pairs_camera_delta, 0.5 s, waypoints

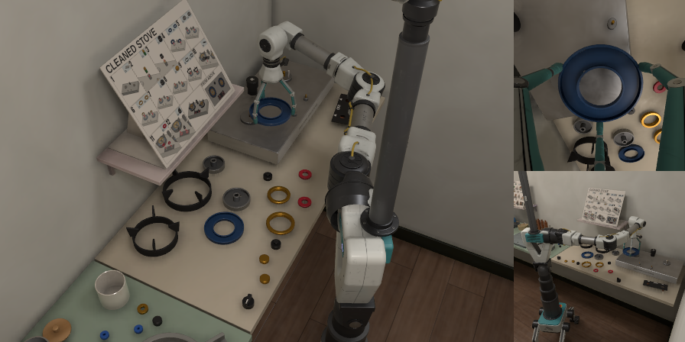R 50 -226 2045, 0 71 71, 34 66 -67, 149, tips 0 -78 199, 70 42 199, -72 43 200. Base. Camera 1434, 0 -71 -70

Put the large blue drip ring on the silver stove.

position x=-58 y=-29 z=+33 rotation rx=-0.2 ry=-0.6 rz=-0.7 grip=-15 thumb thumb_x=+1 thumb_y=+18 thumb_z=+2 index index_x=-24 index_y=-14 index_z=+3 middle middle_x=+22 middle_y=-12 middle_z=+3 | base forward=+0 left=+0 turn_left=+0.0
